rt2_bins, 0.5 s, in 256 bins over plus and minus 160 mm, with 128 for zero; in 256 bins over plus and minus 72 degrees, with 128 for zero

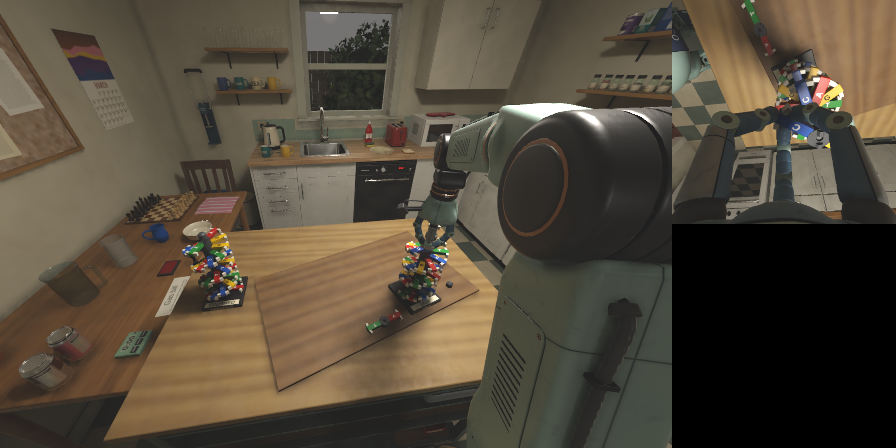R 371 -255 1180, 0 0 -100, 59 -80 0, 14, tips 0 -15 144, 14 7 144, -12 7 144. Base. Head -25 35. Camera 50 173 1573, 75 -35 -57, -42 -91 0

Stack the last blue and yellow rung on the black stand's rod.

0 128 128 106 128 128 128 255 128 118 135 141 136 139 114 136 139 128 128 128 128 128
